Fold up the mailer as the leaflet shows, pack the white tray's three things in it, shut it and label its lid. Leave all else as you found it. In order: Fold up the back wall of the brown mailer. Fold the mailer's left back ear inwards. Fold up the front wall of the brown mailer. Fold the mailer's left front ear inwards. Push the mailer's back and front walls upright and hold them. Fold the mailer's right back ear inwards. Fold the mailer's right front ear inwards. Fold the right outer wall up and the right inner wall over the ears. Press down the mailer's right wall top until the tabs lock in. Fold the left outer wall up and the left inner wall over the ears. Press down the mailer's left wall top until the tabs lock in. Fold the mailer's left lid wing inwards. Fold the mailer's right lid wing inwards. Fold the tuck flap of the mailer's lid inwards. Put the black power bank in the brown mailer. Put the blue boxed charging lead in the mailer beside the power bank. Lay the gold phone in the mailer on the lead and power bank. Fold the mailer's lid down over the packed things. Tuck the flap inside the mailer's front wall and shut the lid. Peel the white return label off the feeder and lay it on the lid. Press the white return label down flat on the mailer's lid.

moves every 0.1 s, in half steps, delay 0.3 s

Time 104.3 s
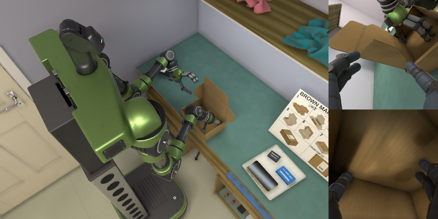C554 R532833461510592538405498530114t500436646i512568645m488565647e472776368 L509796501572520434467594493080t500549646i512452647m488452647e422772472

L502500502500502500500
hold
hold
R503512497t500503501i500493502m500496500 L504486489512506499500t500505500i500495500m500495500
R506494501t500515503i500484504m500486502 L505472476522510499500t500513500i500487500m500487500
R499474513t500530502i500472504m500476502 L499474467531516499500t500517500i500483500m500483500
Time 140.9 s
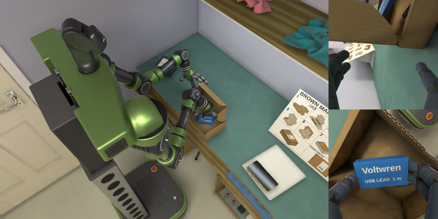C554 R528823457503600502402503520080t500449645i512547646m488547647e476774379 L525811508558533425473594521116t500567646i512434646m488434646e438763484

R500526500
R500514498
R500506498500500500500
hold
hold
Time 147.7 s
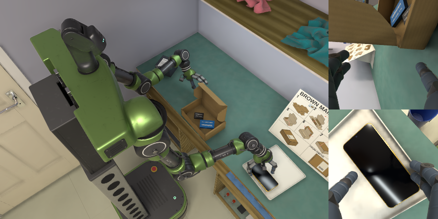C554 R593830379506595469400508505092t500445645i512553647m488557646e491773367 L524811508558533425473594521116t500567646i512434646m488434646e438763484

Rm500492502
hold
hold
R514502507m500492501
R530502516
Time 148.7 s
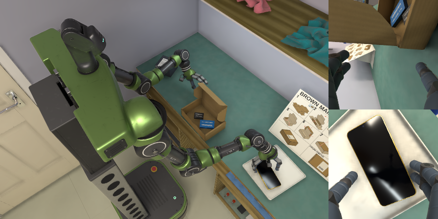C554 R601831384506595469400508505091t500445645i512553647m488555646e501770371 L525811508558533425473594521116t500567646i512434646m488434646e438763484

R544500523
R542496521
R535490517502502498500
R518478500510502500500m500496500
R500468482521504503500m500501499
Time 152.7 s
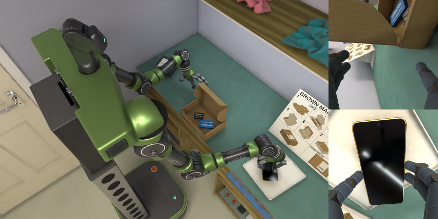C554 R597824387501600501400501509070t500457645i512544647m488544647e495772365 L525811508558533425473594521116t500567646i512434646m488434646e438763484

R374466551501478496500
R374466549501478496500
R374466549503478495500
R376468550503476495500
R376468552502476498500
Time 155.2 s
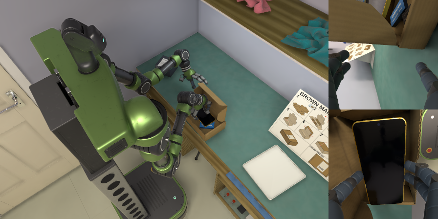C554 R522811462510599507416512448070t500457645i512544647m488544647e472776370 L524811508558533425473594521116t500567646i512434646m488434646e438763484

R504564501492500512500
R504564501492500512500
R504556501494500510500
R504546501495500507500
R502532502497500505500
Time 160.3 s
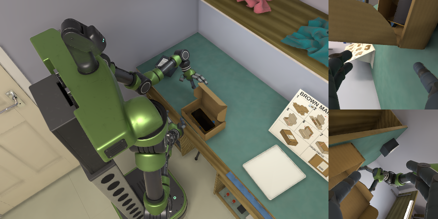C554 R481806453493524597422438510079t500451645i512548647m488548647e465766315 L525811508558533425473594521107t500563645i512439647m488438647e438763484

R543552527 L530498442
R543542527 L536498431
R538526524 L530498434505502493500
R533512521 L514498442513506485500
R526504517 L496500454521510475500
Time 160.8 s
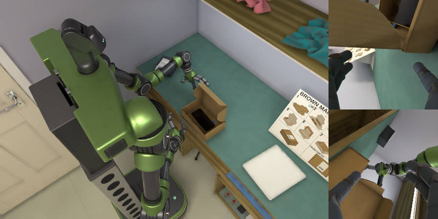C554 R486813455497512599432427506079t500451645i512548647m488548647e460769321 L528811501558533425473594521107t500563645i512439647m488438647e439765480

L482500465528514469500
L475502471533518464500i500499500
L473506473535520463500
L476508475535518463500
Rt500498501 L478510476533518466500
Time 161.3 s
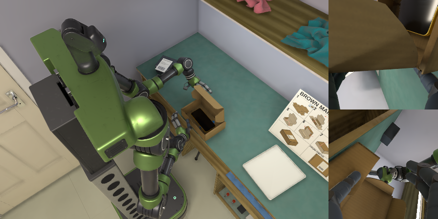C554 R492816459497512599432427506079t500452645i512548647m488548647e458770326 L530811491558534426489593534108t500563645i512438647m488438647e431770470

L478512476531518466500
L479514478531518466500
L479516480531518466500
L480516482530518469500
Rt500497500 L485514487523514474500i500499499
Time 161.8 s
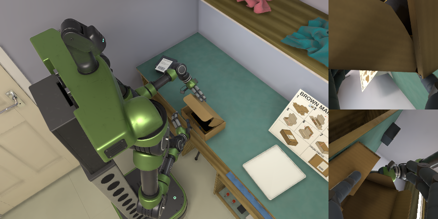C554 R492816459497512599432427507079t500452646i512548647m488548647e458770326 L525813486557538427519581556108t500563645i512438647m488438647e422774463

L488510492513508485500t500499501
hold
L495502497
Rt500496499
Lt500497501
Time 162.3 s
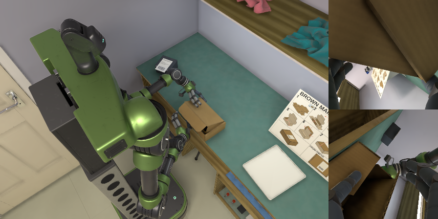C554 R492816459497512599432427507078t500452646i512548647m488548647e458770326 L523815484557540428539564566109t500565645i512438646m488438647e417775459

R505498505493504514500
R511498512478510540500t500496500 L497502497498500502500
R507504513463516564500t500495500 L497500497497498503500t500497501
R496520509454520578500 L499500496495498505500
R488526503447526582500t500495500 L500500498495498505500
R485518499442532579500t500501500 L502498500495498505500t500498500i500501501
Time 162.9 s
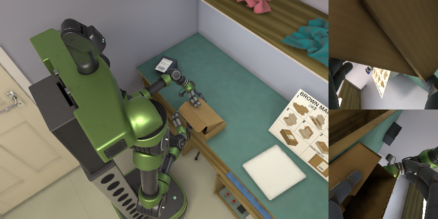C554 R494816460499519598443419516078t500453645i512548647m488548647e458772329 L522815484556540428539564566109t500564646i512438646m488438647e417775459

R495508503447532565500t500503500 L500496500495496505500
R506502509459524544500m500498500
R515502513473516525500 L500498500498498500500
R515502511485508514500m500496499 L498502498503502497500t500500499
R512502508m500496500 L495502497505502495500
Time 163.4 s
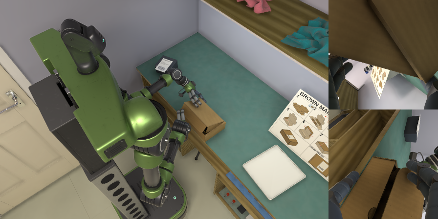C554 R493821460499554584499416554082t500450645i512548647m488550647e462775344 L523815484556540427535568564107t500562646i512438647m488438647e418775459

R507502503495502503500
Lt500501500
R502500502498502500500 L498500498500500500500
hold
Lt500500501
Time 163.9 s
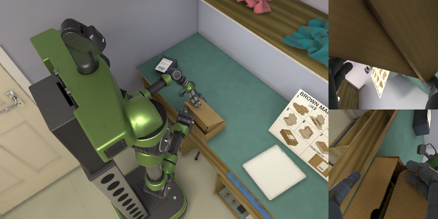C554 R495821462498561579508421561080t500450645i512548647m488547646e464776349 L523815484556540428537566565107t500562645i512438647m488438647e417775459

R500502500498502502500
R495504497488508509500m500500501 L496502499505502495500
R488506494475516516500 L491504498508506490500
R482506492466520520500 L491508496511506487500t500499500
R479506490463520518500m500501500 L491510496511504487500
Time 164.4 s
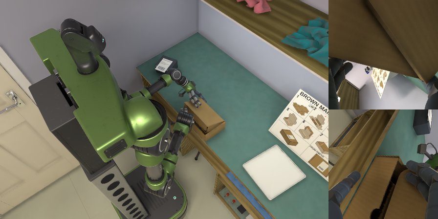C554 R495821462498562579509422561080t500450645i512548647m488547646e464776350 L523815484556540428538566565109t500564646i512438647m488438647e417775459

R465498479472516512500 L492514494513500487500t500499500i500500499
R452488468m500502500 L492518494515500486500t500499500
R457484471m500504500 L490522492520502481500
Rm500502500 L488522490524504478500i500503501
R490496492 L488524492525506476500
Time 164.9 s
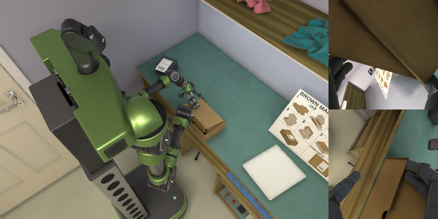C554 R490822459499577564526438574079t500450645i512548647m488546647e467777354 L522817483558541429545556569109t500563646i512436646m488438647e414776456

L488524494523506476500i500503501
L491518498518504482500i500503501
hold
L496506499
Li500504501
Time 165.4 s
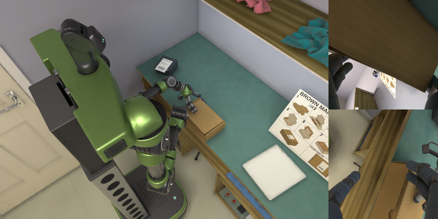C554 R485821456499578563527439575080t500450645i512548647m488548647e466777352 L520822482562543434555537575108t500563646i512437646m488438647e409777452

Lt500501500
hold
Li500505501
hold
hold
R498498500 Li500506501
hold
hold
R498498500 Li500507502
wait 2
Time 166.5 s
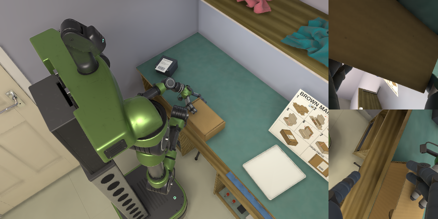C554 R485821456499578563527439575080t500450645i512548647m488548647e466777352 L520822482563542435555535576109t500564646i512436646m488438647e409777452

hold
R489482486515488482500t500492500i500508499m500508499 L501488504503502497500t500493500i500510500m500507500
R483462471531478464500t500486500i500514499m500514499 L503466512t500488500i500513500m500512500
R486446454539470454500t500488500i500513500m500512500 L502428520t500488500m500512500
R497438441539472454500 L499402525t500488500i500513500m500512500
R519432430534474460500 L492398530496494501500t500488500i500513500m500512500
R535432429527476465500 L484412536488486503500t500488500i500512500m500512500
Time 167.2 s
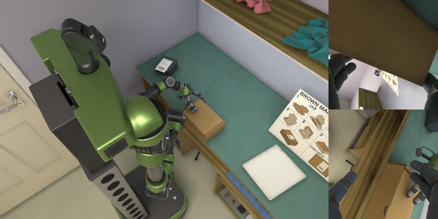C554 R484816453503568573509427568103t500439646i512559647m488560646e464775340 L520817484563542435556534576089t500553646i512447646m488448647e409777452

R544448459522468469500 L471440545475472508500t500488500i500512500m500512500
R545470500515456468500 L461466556462458513500t500488500i500512500m500512500
R546490541511446465500 L452486562454450514500t500488500i500512500m500512500
R551502562506438462500 L451494564452444513500t500493498i500505499m500506499
R562510568503436456500 L449498565454442512500t500479493i500516496m500516496
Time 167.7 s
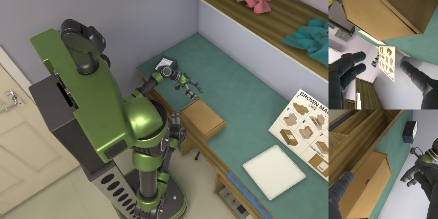C554 R490803443500551586473417549108t500437645i512562647m488562647e454769324 L516800493570537440543545578053t500535646i512465646m488466647e408777452

R573510561500436453500 L447500565455442510500t500498500i500502500m500502500
R586508553499438451500 L443500566457440510500t500489498i500509499m500509499
R596506542497440449500 L441504566457440508500t500508503i500496502m500496502
R607506531494444446500 L437504567459438507500m500496501
R616504523492446444500 L433508568458438505500
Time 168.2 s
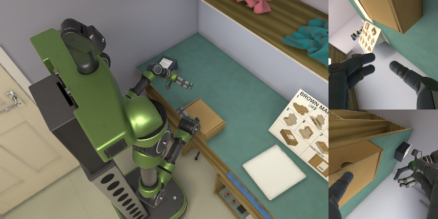C554 R504804456476553581431432524108t500437645i512562647m488562647e458775344 L505800508589526464506574567026t500521643i512477645m488478645e403777447

R622502514490452445500 L429508567460436505500
R626498505488456445500 L424510564462434504500
R630494495486460446500 L420510563464434504500
R633492489484462448500 L415512560464434502500
R632490485485466450500 L408514557466432502500
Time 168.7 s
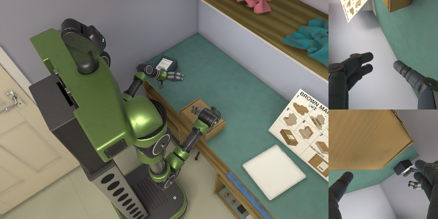C554 R529806461470569566406466493108t500437645i512562647m488562647e471777361 L491801524597525501477590536036t500527645i512474646m488474646e400776441

R625488482485470452500 L406516554467432501500
R587490485488480466500 L398516549469430501500
R543494490 L395516544471430498500
L390516539473430498500
L395516536475434499500
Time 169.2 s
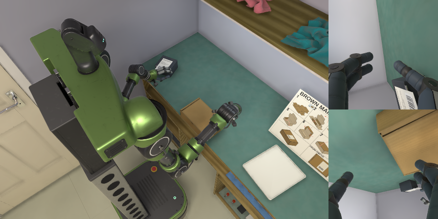C554 R557804458482584552404498471108t500437645i512562647m488562647e484774371 L470805538585532541467594496036t500527645i512474647m488474646e399776434

L425512523482452500500
hold
L488502503
hold
hold
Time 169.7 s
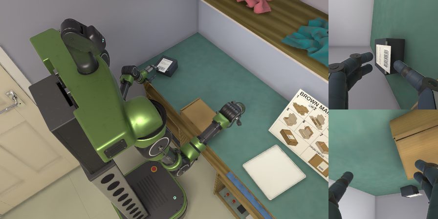C554 R559804458484585550405500470108t500437645i512562647m488562647e485774372 L451808545563540567475592468036t500527645i512474647m488474646e400775430

L505518515509502496500t500496500i500504500m500504500
L513538530518502490500i500505500m500505500
L518550537522502487500t500496500i500505500
L519548539522502487500t500497499
L520534536t500489497i500508498m500508498
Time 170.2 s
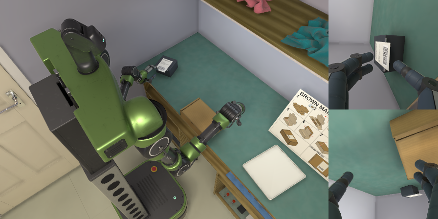C554 R559804458484585550405500470108t500437645i512562647m488562647e485774372 L452811548564536568478593472031t500524645i512477647m488477646e400775431

L520522536509500496500t500498500i500502500m500502500
L520510536t500492498i500507498m500507498
L518506533t500504502i500497501m500497501
L513502522m500497501
hold
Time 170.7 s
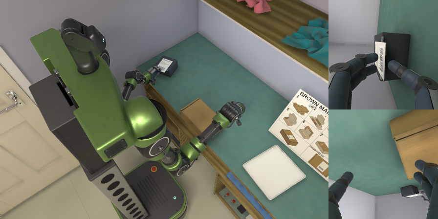C554 R559804458484585550405500470108t500437645i512562647m488562647e485774372 L457818557566524571483597482017t500517644i512483646m488483646e401776437

hold
hold
Lt500496500i500504500m500504500
Lt500495500i500505500m500505500
Lt500495500i500505500
Lt500495500i500505500m500505500
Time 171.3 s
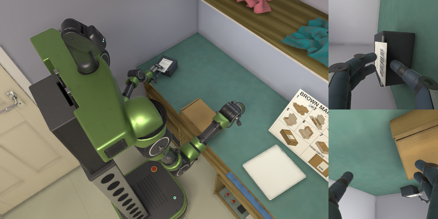C554 R559804458484585550405500470108t500437645i512562647m488562647e485774372 L459819560566524571483597482022t500520646i512481647m488481647e402776440

Lt500495500i500505500m500505500
Lt500495500i500505500m500505500
Lt500495500i500505500m500505500
Lt500495500i500505500m500505500
Lt500495500i500505500m500505500
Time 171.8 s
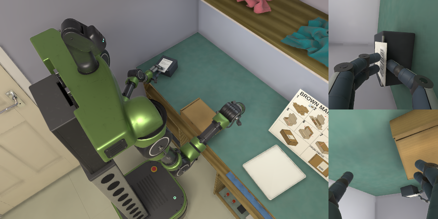C554 R559804458484585550405500470108t500437645i512562647m488562647e485774372 L459819560566524571483597482006t500512646i512489647m488488647e402776440

Lt500499500i500501500m500501500
Lt500496498i500503498m500502498
Lt500493496i500505497m500505497
Lt500492496i500507497m500506497
hold
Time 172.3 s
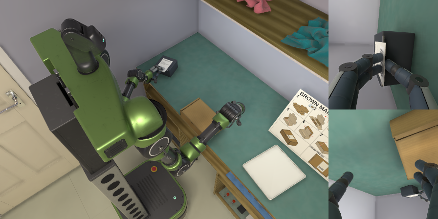C554 R559804458484585550405500470108t500437645i512562647m488562647e485774372 L459819559566524571483597482000t500508646i512492647m488492647e402776440

L498498498m500506498
hold
hold
hold
L497498497
L493490489
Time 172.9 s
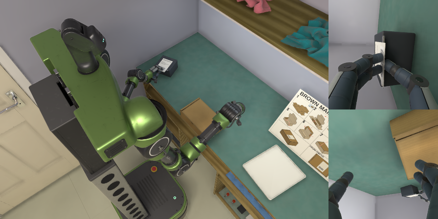C554 R559804458484585550405500470108t500437645i512562647m488562647e485774371 L459819560566524571483597483000t500507645i512493646m488493646e402776440

L487482480
L481472471t500493497
L480460467
L489450468
L500444465500502500500
L527446449498506500500
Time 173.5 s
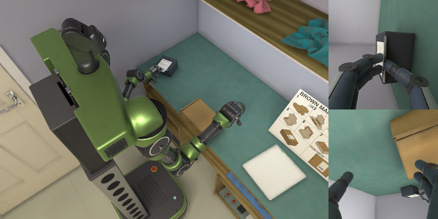C554 R559804458484585550405500470108t500437645i512562647m488562647e485774372 L457815557566525571483597482000t500506645i512493646m488493646e401776436

L555450432498510500500
L576458417497512503500
L587464411497512503500
L590470408497512503500
L590474406497514503500
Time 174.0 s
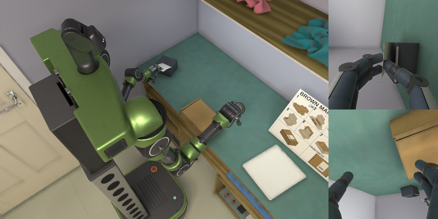C554 R559804458484585550405500470108t500437645i512562647m488562647e485774372 L462804546568526568482597482000t500506645i512493646m488493646e397774429

L587480403497514503500
L588484400497516503500
L587490396497516503500
L585492395497516503500
L580496392495514503500
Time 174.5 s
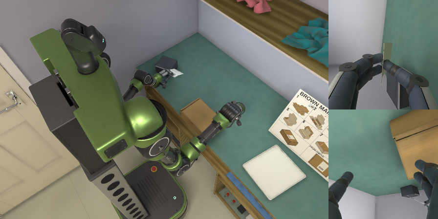C554 R559804458484585550405500470108t500437645i512562647m488562647e485774372 L482799525573530561477595481000t500506645i512493646m488493646e387773430

L576498391495514503500
L571500388495514503500
L564502383497516505500
L557502379497516505500
L550502376495514503500
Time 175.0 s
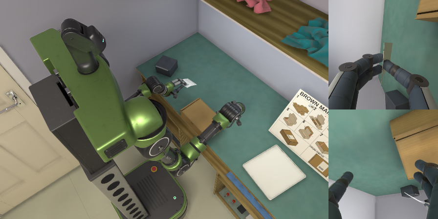C554 R559804458484585550405500470108t500437645i512562647m488562647e485774372 L500798502578534552472594480000t500506645i512493646m488493646e384774440

L545504371495514503500
L541504370495514503500
L539506370495514503500
L536506377495514503500
L526502414
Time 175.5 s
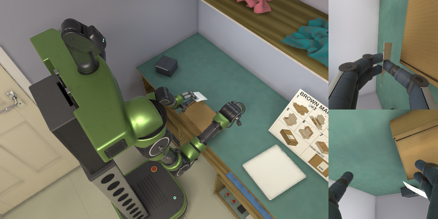C554 R559804458484585550405500470108t500437645i512562647m488562647e485774372 L512799475582538543468593481000t500506645i512493646m488493646e388775448

L510500455
hold
L497500497500502500500
L498500500
R495500503 L498502500
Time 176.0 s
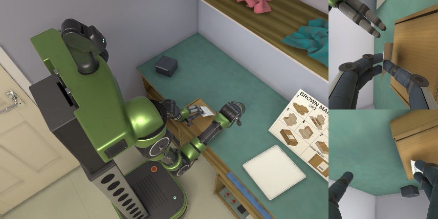C554 R559804458484585550405500470108t500437645i512562647m488562647e485774372 L518800455584540537465591481000t500506645i512493646m488493646e394776450

R481508525 L500520500498500502500
R466518549 L500538498497500505500
R453530566 L497546495494500508500
R451538566 L490542494492500512500
R460542550 L488536492489500515500
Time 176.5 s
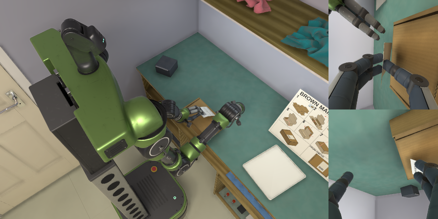C554 R557805460484585550405500470108t500437645i512562647m488562647e484774372 L519802455584541536464591480000t500506645i512493646m488493646e394776450

R472540529 L488530492489500515500
R484536512 L492520494492500510500
R493528504 L495508495
R496516501
R498510498i500499500 Lt500494498i500507497m500506498
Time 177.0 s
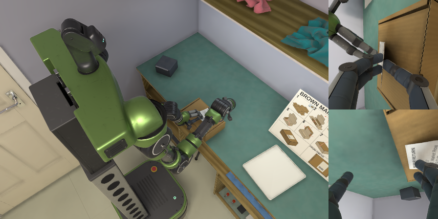C554 R549813471484585550405500470108t500437645i512562647m488562647e483774374 L517811454580551533456586474000t500506645i512493646m488493646e395776450

hold
hold
Ri500498501
L500496500t500495498i500505498m500504498
L502492502t500498499i500502499m500501499
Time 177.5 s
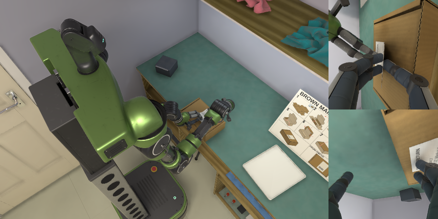C554 R549815472483585550405499470108t500437645i512563646m488562647e483774375 L516812453579552532455585474000t500507645i512493646m488494646e395776449

Ri500497501 L504486501t500501500i500499500m500499500
L495488495t500502500i500498500m500498500
L480492486t500504500i500496500m500497500
Ri500496502 L470496478t500504499i500495500m500495500
L464498477t500507499i500493500m500493500
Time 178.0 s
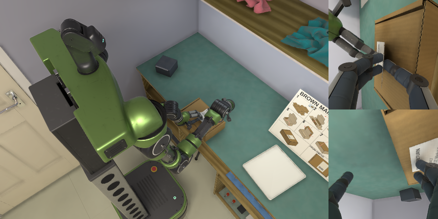C554 R549815472483585550405499470108t500437645i512563646m488562647e483774375 L517810454579552532455585474000t500508646i512492647m488493646e396776449

Ri500489503 L459494482t500505498m500494500
Ri500486504 L454488494t500503498
Ri500484504 L447480512
R500502500i500485503 L441474528
R500490500i500484503 L439470540t500499500
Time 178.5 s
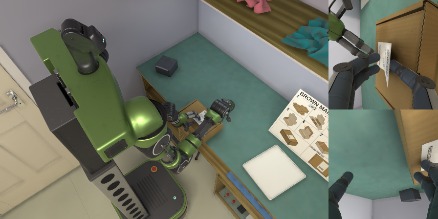C554 R548816472483585550405498470112t500437645i512571645m488562647e483774375 L511809451579552532455585474017t500520646i512485646m488486646e390776451

R497478497i500484503 L440468544
R478478484i500487502 L440466544
R460490470i500501500 L438466543t500499500
R461510472i500507499 L438466543
R478524482i500508499 L441468540t500498501
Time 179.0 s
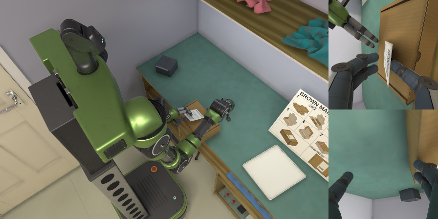C554 R548814472484585550405499470104t500437645i512555648m488562647e482774374 L499804457579552532455585473017t500519645i512484646m488484646e376773450

R492522494i500506499 L459478528
R500510498i500503499
R500496498
R495482495i500503500
R476480483
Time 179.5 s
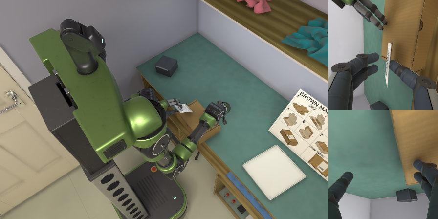C554 R543815468484585551405500470107t500437645i512560647m488562647e478775370 L487797466579552532455585474015t500517646i512484646m488484646e367769445

R459488470i500501500
R461510472i500499500
R478524484 L498498498t500501500
R493522495
R500510498
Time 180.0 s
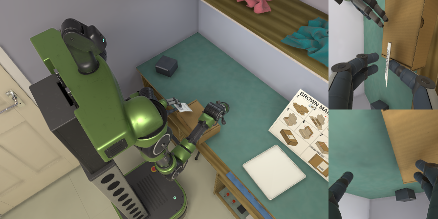C554 R539813465484585550405500470108t500437645i512563647m488562647e474776365 L487797466579552532455585474015t500516646i512484646m488484646e366769445

R500494498
R495480495
R476478483
R459488470
R463510471
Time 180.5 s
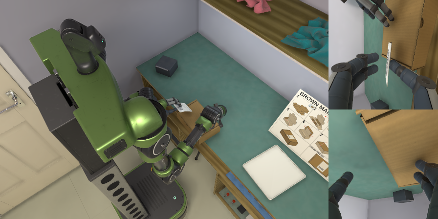C554 R537815464484585550405499470108t500437645i512562646m488562647e473776365 L487797466579552532455585474016t500517646i512484646m488484646e367769445

R478524484
R493522495
R498510500
R500492500
R501476496
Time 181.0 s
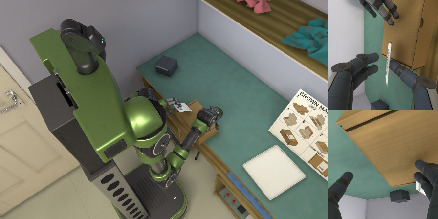C554 R531816459484585550405500470108t500437645i512562647m488562647e469777360 L487797466579552532455585474016t500517646i512484646m488484646e367769445

R511464485 Lt500500499
R523462472
R531464464
R534466460
R534464460
